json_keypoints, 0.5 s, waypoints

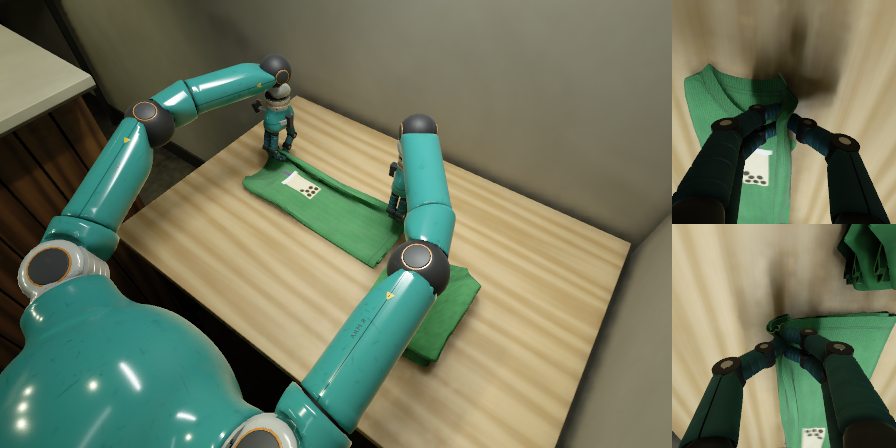R 674 -95 841, -3 1 -100, -100 -1 3, 0, tips 0 -6 143, 12 6 145, -12 6 145. L 666 276 842, -8 1 -100, 100 0 -8, 1, tips 0 10 143, 12 -8 145, -12 -9 145. Base. Camera 92 -351 1578, 49 39 -78, 60 -80 -2
{"right": {"points": [677.8, -95.8, 961.0, 684.2, -94.7, 840.8, 664.2, -94.8, 841.4], "thumb": [0.0, -5.7, 142.6], "index": [11.5, 6.3, 145.4], "middle": [-11.5, 6.3, 145.1]}, "left": {"points": [676.0, 274.9, 961.5, 676.5, 275.5, 841.1, 655.6, 275.6, 842.8], "thumb": [0.0, 9.6, 143.4], "index": [11.5, -8.4, 145.3], "middle": [-11.5, -8.6, 145.4]}, "base": [0.0, 0.0, 0.000]}

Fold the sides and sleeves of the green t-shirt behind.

{"right": {"points": [690.4, -95.5, 948.5, 701.2, -94.8, 828.6, 681.2, -94.9, 828.5], "thumb": [0.0, 15.8, 129.5], "index": [11.5, -12.6, 135.5], "middle": [-11.5, -12.6, 135.1]}, "left": {"points": [689.4, 274.6, 950.4, 691.2, 275.4, 830.0, 671.3, 275.5, 831.3], "thumb": [0.0, 2.8, 140.6], "index": [11.5, -4.1, 143.8], "middle": [-11.5, -3.3, 143.1]}, "base": [0.0, 0.1, 0.000]}
